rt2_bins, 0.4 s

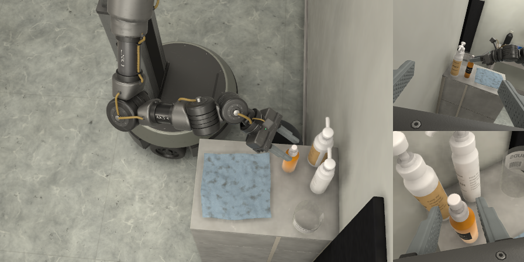R 508 -502 140, 80 -19 -56, -23 -97 0, 46. L 450 39 361, 34 -93 -13, -94 -34 -1, 110. Camera 439 -1023 1404, -14 38 -91, 98 20 -7

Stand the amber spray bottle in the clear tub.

0 133 127 124 128 128 128 149 128 128 128 128 128 128 0
